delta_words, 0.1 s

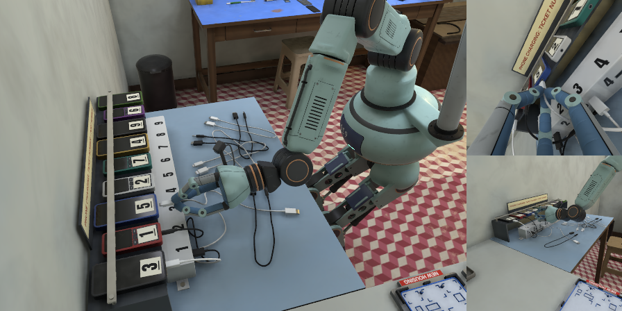R -114 560 489, -95 16 -25, 15 99 6, 0, tips 0 -9 147, 4 6 147, -4 5 146. Base. Camera 672, 0 66 75, 100 0 0

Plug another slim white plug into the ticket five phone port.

R left 1 down 2 tipaway 1 open 17t500520488i479484483m521486484 B500500500
